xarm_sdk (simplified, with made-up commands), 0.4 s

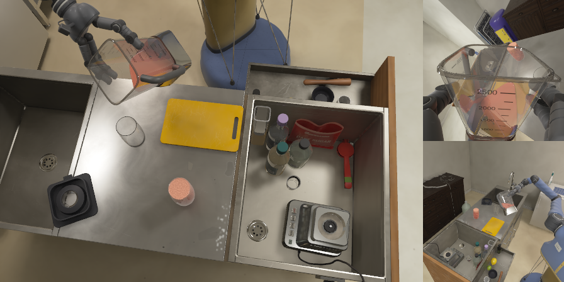R 315 -714 1208, 84 21 -50, -23 -69 -68, 126, tips 0 -74 177, 15 75 178, -15 73 178. Camera 914 -792 2041, -30 15 -94, 60 80 -6
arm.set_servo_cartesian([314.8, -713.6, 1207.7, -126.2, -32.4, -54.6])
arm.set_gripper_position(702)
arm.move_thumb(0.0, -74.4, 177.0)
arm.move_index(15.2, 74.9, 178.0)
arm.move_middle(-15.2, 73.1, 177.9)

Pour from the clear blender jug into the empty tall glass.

arm.set_servo_cartesian([320.6, -729.9, 1169.3, -118.6, -23.5, -60.2])
arm.set_gripper_position(621)
arm.move_thumb(0.0, -40.9, 177.8)
arm.move_index(15.2, 45.7, 179.6)
arm.move_middle(-15.2, 44.3, 179.3)
